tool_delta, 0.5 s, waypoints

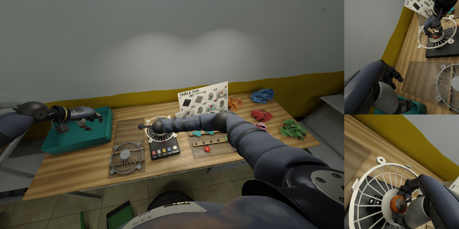R -80 683 428, 1 100 1, 0 -1 100, 34, tips 15 23 124, 24 71 125, 6 72 125, -10 40 61, -21 39 55. L -391 482 331, -7 100 5, -58 0 -82, 26, tips 15 -19 124, 15 -76 125, 6 -44 74, -10 -40 66, -21 -39 60. Camera 787, 0 77 64, 100 0 0

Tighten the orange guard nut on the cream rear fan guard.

R498500499500499529485t502527492i498487497m500487496r500501496l500501497 L501499500500500500501t500500500i500500500m500500500r500500500l500500500
